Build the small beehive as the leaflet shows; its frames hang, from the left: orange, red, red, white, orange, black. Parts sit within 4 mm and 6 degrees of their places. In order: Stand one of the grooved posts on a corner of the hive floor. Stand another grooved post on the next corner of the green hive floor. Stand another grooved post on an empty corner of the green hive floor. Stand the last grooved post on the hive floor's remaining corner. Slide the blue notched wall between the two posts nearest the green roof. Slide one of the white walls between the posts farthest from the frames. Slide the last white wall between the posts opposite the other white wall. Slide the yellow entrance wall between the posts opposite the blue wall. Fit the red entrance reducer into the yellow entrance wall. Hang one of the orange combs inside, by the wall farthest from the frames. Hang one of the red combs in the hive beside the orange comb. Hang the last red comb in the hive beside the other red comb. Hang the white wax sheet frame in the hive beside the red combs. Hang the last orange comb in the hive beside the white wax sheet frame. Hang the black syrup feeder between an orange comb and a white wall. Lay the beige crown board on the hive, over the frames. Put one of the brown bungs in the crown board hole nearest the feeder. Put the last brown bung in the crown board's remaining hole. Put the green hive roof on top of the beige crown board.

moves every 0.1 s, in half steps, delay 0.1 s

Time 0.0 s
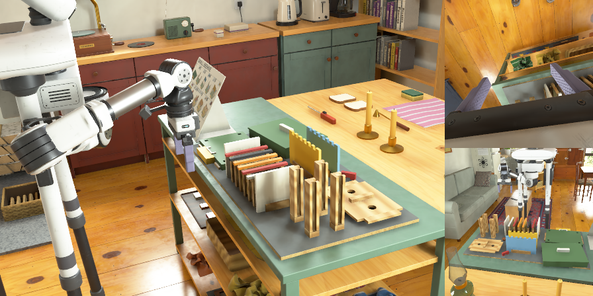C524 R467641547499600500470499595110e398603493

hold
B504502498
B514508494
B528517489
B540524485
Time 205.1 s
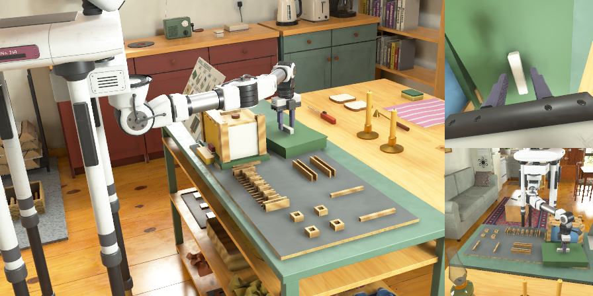C524 R550691720498600500589502546041e510625640

hold
R500504500
R500500500500500500467
hold
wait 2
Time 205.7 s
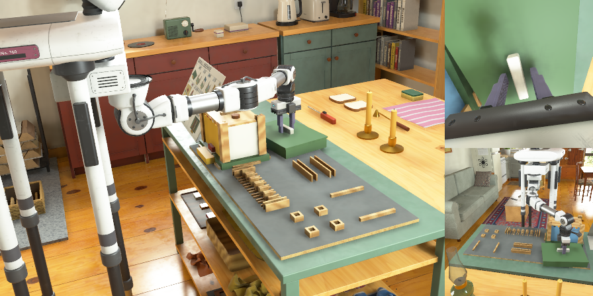C524 R550693720498600500589502546041e510627641

hold
hold
hold
hold
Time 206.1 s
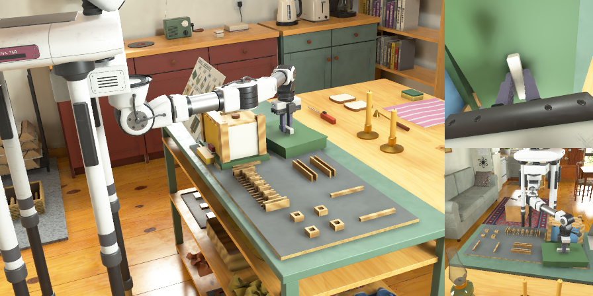C524 R550693720498600500589502546018e510627641

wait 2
R500486500
R500468500
R500438500
R500414500
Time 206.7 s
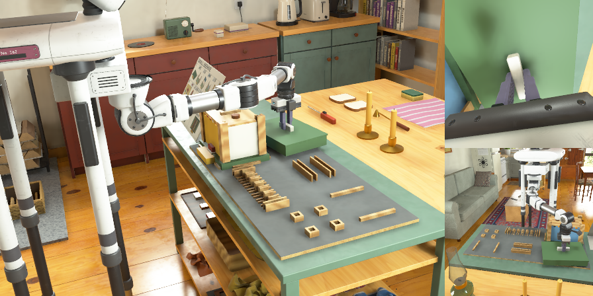C524 R551689720498600499589502546018e510626640

R500396500
R500392500
R500390500
R498390501
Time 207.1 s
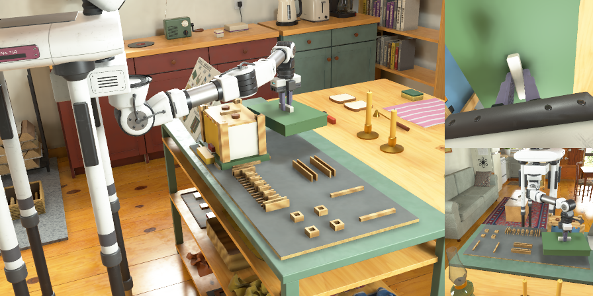C524 R551668720498600500589502546018e509616641

R490392497
R480396493
R455410486500502500500
R430428477500506500500
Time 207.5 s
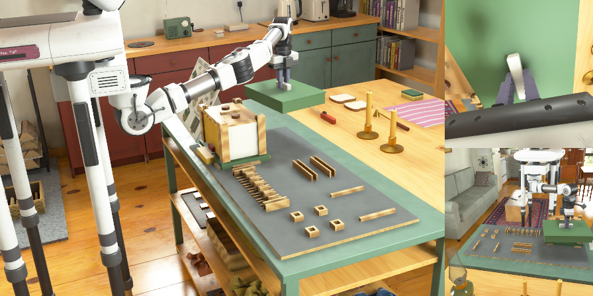C524 R548646720499600500589501546018e506605642

R413450471500508500500
R403466468500508500500
R398482468501506502500
R396492467499506503500
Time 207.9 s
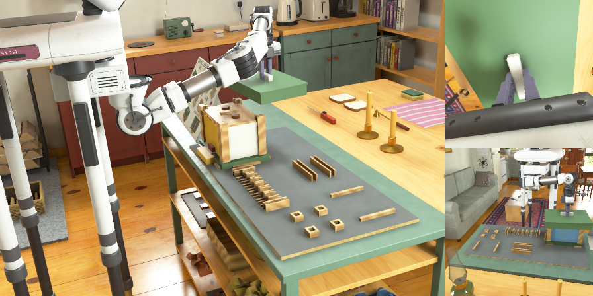C524 R527636713500600500591500540018e510596626

R396500467499508503500
R397508469500508500500e508500462
R401524469500506500500e509508468
R411538473499506503500
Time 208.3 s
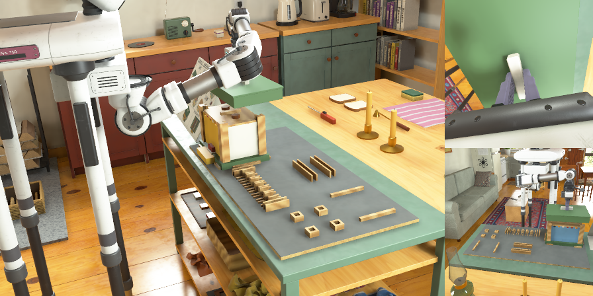C524 R508636707500600500593500536018e511595619

R441542483
R473538492
R491526499
R497512499
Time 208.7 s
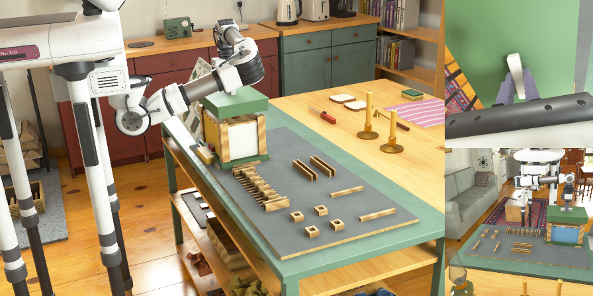C524 R497645703499600499594501534018e513598615

hold
R500500500
hold
hold
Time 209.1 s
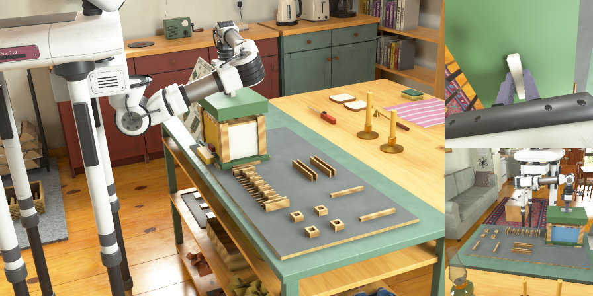C524 R497646703499600499594501534018e513599615

hold
R500502500
R500506500500502500500
R497510499
R497508499
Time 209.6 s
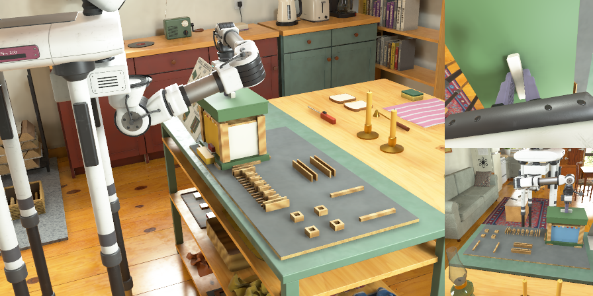C524 R497647703499600499594501533018e513599615

R500508500
R502508499
R500510500
R500508500
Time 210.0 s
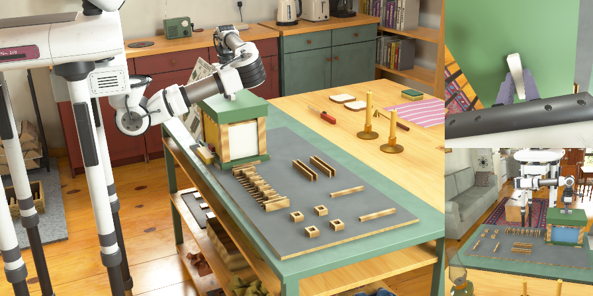C524 R497649703499600500594501533018e514600615

R500504500
hold
hold
R500512500
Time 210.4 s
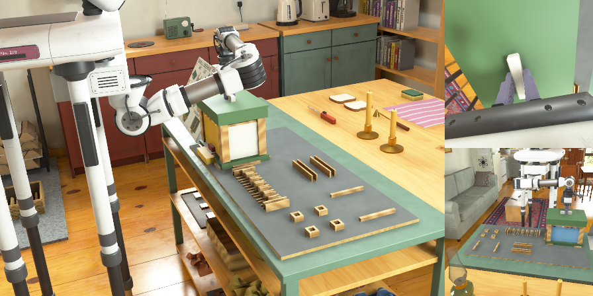C524 R497650703499600499594501533018e514601615

R500526500
R500534500
R500532500
R499524498
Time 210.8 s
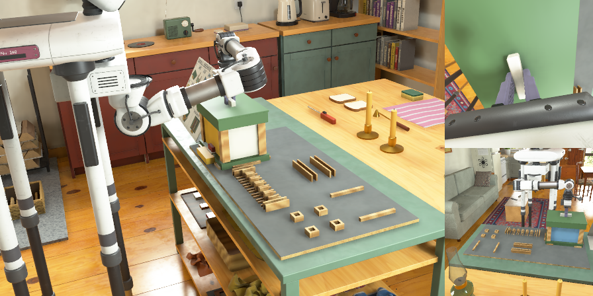C524 R497656703499600499594502533018e514603615

R499516498
R500508500
hold
hold
R500498500
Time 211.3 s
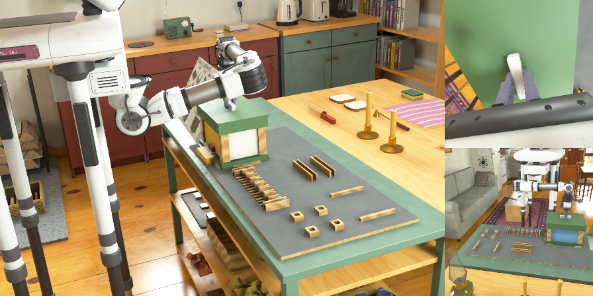C524 R497659703499600500594501533018e515605615

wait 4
R500500500500500500523
hold
hold
hold
R500500500
hold
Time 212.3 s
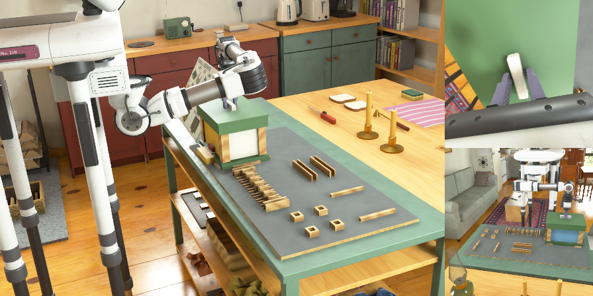C524 R497659703499600500594501533036e515605615

hold
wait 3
R500482500
R498462501500500500529
R489432500
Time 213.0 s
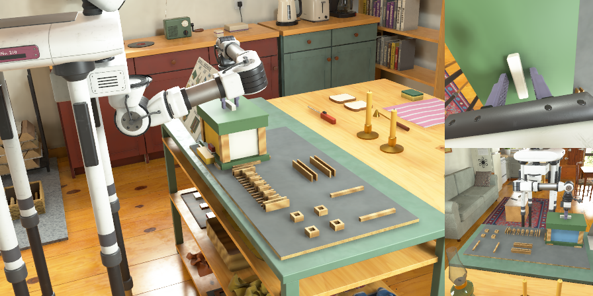C524 R497658703499600500594501533041e515604615

R478414498
R450418499
R421438497
R400458498
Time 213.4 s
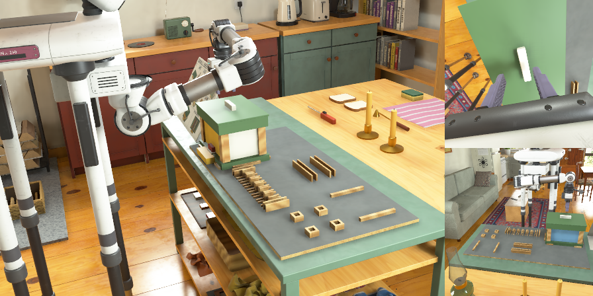C524 R492642703499600500594501533058e512596616

R395472497
R393480498
R397482496
R419486496
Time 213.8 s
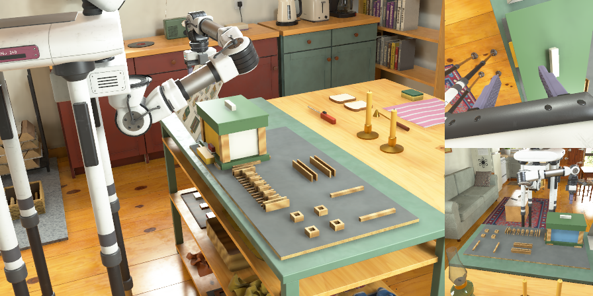C524 R470635703499600500594501533070e508589622

R445492498
R474496500
R491498499
hold
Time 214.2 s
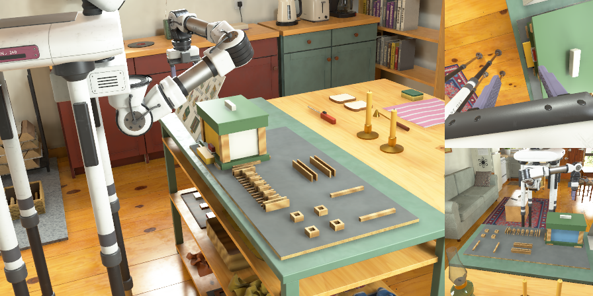C524 R458633702499600500594501533070e505585627

hold
hold
hold
hold
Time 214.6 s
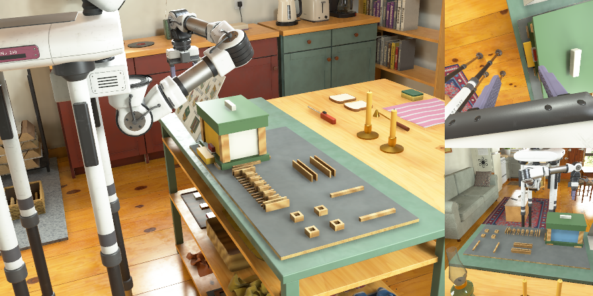C524 R458633702499600500594501533070e505586626

hold
hold
hold
hold
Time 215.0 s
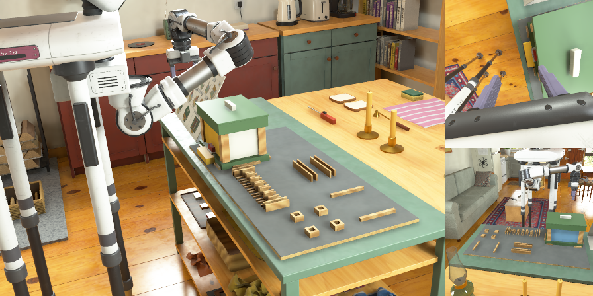C524 R458633702499600500594501533070e505586626

done
